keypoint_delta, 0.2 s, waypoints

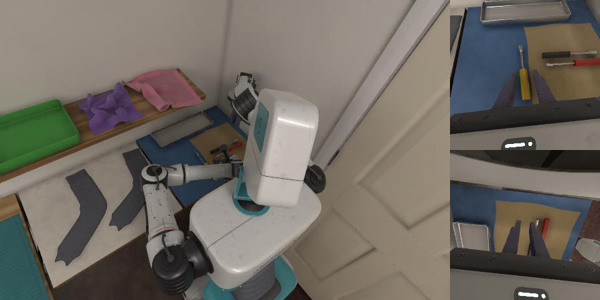R 163 923 927, -1 100 -1, 59 0 -81, 21. L 52 974 698, -35 74 58, 78 -10 61, 38. Base. Camera 1020, 9 77 63, 99 -12 0

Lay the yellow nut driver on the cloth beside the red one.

R500500500 L495521503501499500501499501 B500500500
